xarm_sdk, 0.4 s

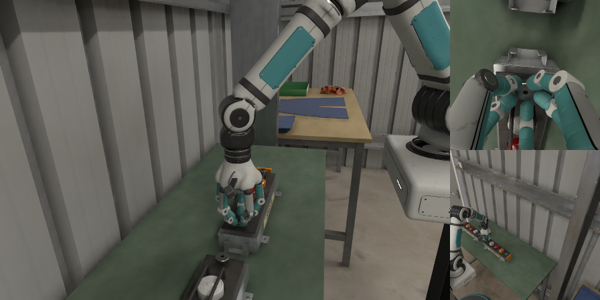R 511 215 80, 0 0 -100, 66 -76 0, 23, tips 0 -20 146, 18 -7 146, 13 14 146, -9 17 146, -18 -4 146. Base. Camera 338 824 490, 29 -89 -35, -95 -30 -4
arm.set_servo_cartesian([511.4, 215.0, 80.1, 180.0, 0.0, 40.9])
arm.set_gripper_position(121)
arm.move_thumb(0.0, -19.5, 146.1)
arm.move_index(17.6, -6.7, 146.2)
arm.move_middle(13.0, 13.9, 146.1)
arm.move_ring(-9.1, 16.9, 145.9)
arm.move_little(-18.4, -3.9, 145.8)
base.move(0.0, 0.0, 0.0)

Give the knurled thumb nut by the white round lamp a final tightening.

arm.set_servo_cartesian([510.8, 214.2, 94.1, 179.7, -1.0, 40.8])
arm.set_gripper_position(171)
arm.move_thumb(0.0, -24.9, 146.6)
arm.move_index(23.7, -7.9, 146.7)
arm.move_middle(14.6, 20.8, 146.6)
arm.move_ring(-14.6, 20.2, 146.4)
arm.move_little(-23.8, -8.0, 146.2)
base.move(0.1, 0.0, 0.0)
